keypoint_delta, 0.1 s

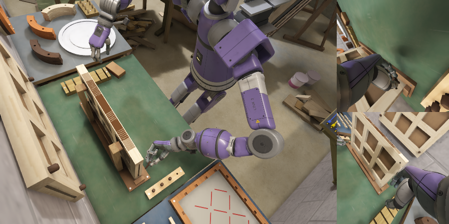R -205 676 675, 0 100 0, -49 0 -87, 44, tips 15 17 124, 24 76 125, 7 76 125, -10 40 66. L 52 868 236, -57 42 -71, 53 -47 -71, 7, tips 15 -36 124, 25 -59 126, 6 -57 125, -10 -42 58. Base. Camera 927, 13 85 50, 99 -15 0

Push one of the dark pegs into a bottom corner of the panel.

R500501500502499504498499496t500500500i500501500r500500499 L510519496473470508482466498t501492498i499506498m501501499r500500500 B500500500
